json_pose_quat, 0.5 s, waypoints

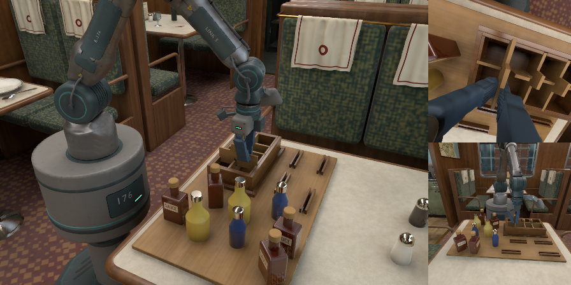R 466 203 84, -1 0 -100, -16 99 1, 5. Base. Camera 901 -526 619, -52 69 -50, 80 60 -1
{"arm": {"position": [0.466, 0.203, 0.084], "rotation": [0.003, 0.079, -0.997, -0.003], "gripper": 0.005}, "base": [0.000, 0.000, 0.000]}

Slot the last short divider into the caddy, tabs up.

{"arm": {"position": [0.465, 0.203, 0.070], "gripper": 0.000}}
